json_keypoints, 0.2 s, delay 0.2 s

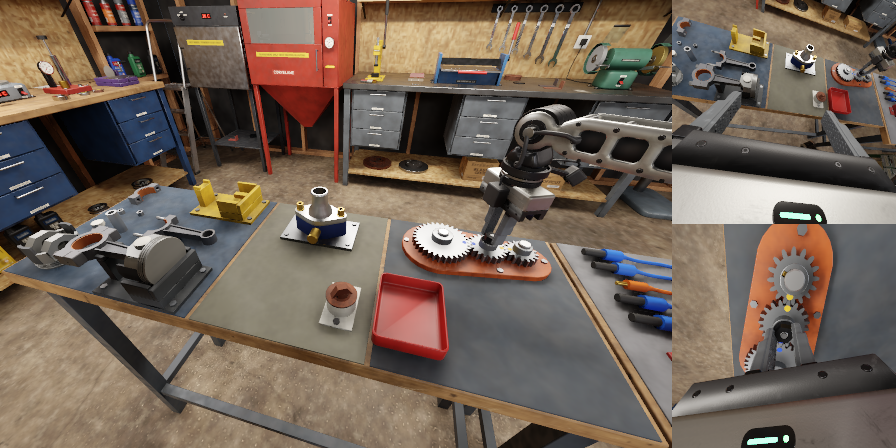R 476 -386 63, 0 0 -100, -100 0 0, 22. L 299 259 327, 67 -43 -61, -47 -88 10, 110. Base. Head -9 37. Camera 126 -13 394, 79 -12 -60, -15 -99 0
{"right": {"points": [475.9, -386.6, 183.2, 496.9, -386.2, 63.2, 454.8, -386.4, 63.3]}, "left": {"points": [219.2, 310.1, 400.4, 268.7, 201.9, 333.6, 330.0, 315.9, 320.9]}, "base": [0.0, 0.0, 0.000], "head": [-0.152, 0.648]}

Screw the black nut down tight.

{"right": {"points": [476.0, -386.3, 183.2, 508.4, -386.6, 63.2, 443.4, -385.4, 63.3]}, "left": {"points": [219.1, 310.2, 400.4, 268.6, 202.0, 333.6, 329.9, 315.9, 320.9]}, "base": [-0.1, 0.0, 0.000], "head": [-0.149, 0.649]}
